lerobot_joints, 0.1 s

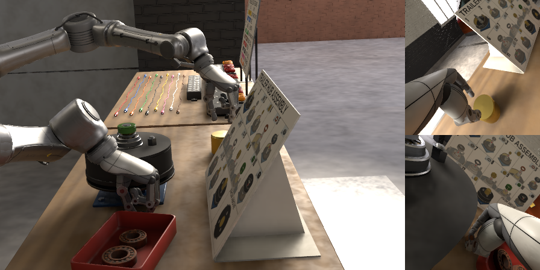R joints 84 60 -90 125 47 -71 95, 633 -140 18, 0 0 -100, 100 0 0, 5, tips 16 35 134, 17 64 135, 7 47 77, -11 44 69. L joints 94 58 -91 75 103 -46 6, 818 276 102, 0 0 -100, -87 49 1, 20, tips 14 -25 134, 16 -76 136, 7 -47 80, -11 -43 71. Torso joints 544. Base. Camera 790 -1103 487, -2 95 -30, 100 1 -4
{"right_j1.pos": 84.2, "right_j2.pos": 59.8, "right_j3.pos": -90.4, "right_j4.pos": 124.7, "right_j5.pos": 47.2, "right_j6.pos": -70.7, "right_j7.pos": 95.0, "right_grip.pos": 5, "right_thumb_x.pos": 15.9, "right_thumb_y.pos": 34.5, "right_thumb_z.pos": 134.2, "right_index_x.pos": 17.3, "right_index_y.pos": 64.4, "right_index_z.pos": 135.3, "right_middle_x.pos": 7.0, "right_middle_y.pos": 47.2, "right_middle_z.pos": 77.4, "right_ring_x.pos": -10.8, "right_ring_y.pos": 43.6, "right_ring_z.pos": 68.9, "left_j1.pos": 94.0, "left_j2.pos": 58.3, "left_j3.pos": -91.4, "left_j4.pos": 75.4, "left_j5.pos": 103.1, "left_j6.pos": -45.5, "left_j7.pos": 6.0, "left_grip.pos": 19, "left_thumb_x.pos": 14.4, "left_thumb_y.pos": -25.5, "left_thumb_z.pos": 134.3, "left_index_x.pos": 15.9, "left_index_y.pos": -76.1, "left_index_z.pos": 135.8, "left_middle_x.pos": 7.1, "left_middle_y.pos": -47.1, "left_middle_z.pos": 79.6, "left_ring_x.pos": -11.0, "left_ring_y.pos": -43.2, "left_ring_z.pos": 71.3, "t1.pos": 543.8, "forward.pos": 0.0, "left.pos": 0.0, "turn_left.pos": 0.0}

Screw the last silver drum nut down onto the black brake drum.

{"right_j1.pos": 84.2, "right_j2.pos": 59.8, "right_j3.pos": -90.4, "right_j4.pos": 124.7, "right_j5.pos": 47.2, "right_j6.pos": -70.7, "right_j7.pos": 95.0, "right_grip.pos": 0, "right_thumb_x.pos": 17.8, "right_thumb_y.pos": 52.0, "right_thumb_z.pos": 128.4, "right_index_x.pos": 19.9, "right_index_y.pos": 47.9, "right_index_z.pos": 129.5, "right_middle_x.pos": 7.0, "right_middle_y.pos": 47.2, "right_middle_z.pos": 74.5, "right_ring_x.pos": -10.8, "right_ring_y.pos": 43.6, "right_ring_z.pos": 66.0, "left_j1.pos": 94.0, "left_j2.pos": 58.3, "left_j3.pos": -91.4, "left_j4.pos": 75.4, "left_j5.pos": 103.1, "left_j6.pos": -45.5, "left_j7.pos": 6.0, "left_grip.pos": 20, "left_thumb_x.pos": 14.1, "left_thumb_y.pos": -23.4, "left_thumb_z.pos": 134.9, "left_index_x.pos": 16.4, "left_index_y.pos": -78.4, "left_index_z.pos": 136.3, "left_middle_x.pos": 6.6, "left_middle_y.pos": -47.1, "left_middle_z.pos": 82.2, "left_ring_x.pos": -11.0, "left_ring_y.pos": -43.2, "left_ring_z.pos": 71.3, "t1.pos": 543.8, "forward.pos": -0.1, "left.pos": 0.1, "turn_left.pos": 0.0}
